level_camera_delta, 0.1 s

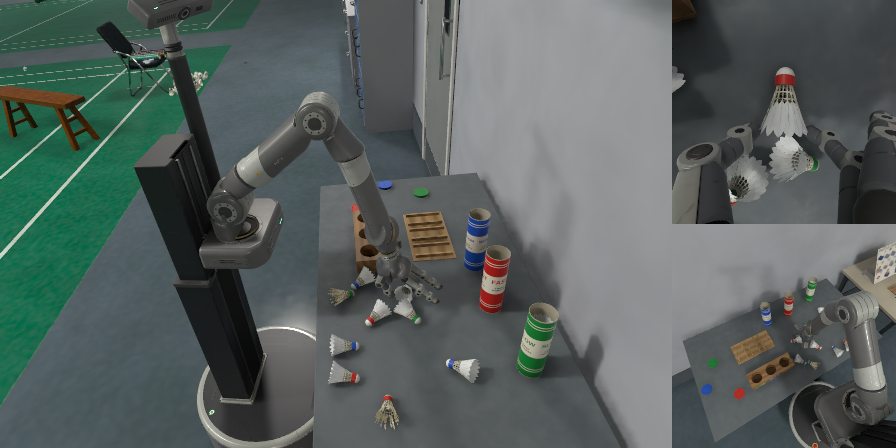R 122 1091 1067, 23 97 0, 92 -21 -34, 58, tips 0 -43 176, 30 114 166, 0 38 178, -30 114 166. Base. Camera 1133, -6 59 80, 100 9 0

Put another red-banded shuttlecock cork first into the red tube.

R502474500497498500485t500505499i500499500m500494499r500496503 B500500500
